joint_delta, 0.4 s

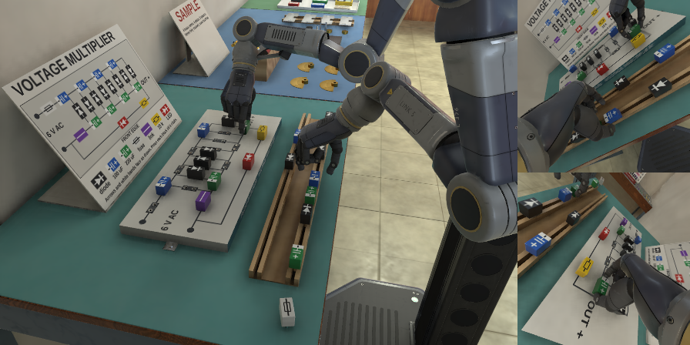R joints -3 26 18 66 28 -99 -101, 469 -157 42, 0 0 -100, -1 100 0, 19, tips 15 23 124, 15 69 125, 7 45 63, -10 43 56, -22 41 51. L joints -49 -21 -14 114 -38 -76 64, 260 31 65, 0 0 -100, -100 0 0, 30, tips 15 -16 125, 15 -78 126, 7 -44 74, -10 -40 66, -21 -39 60. Torso joints 667. Base. Camera 199 811 583, 19 -80 -57, -97 -23 0

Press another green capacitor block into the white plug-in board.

R500502499493499504498485t500511498i502489498m500500500r500499500l500500500 L483501515488503508510498t500497500i500503500m499500500r500500500l500500500 B500500500
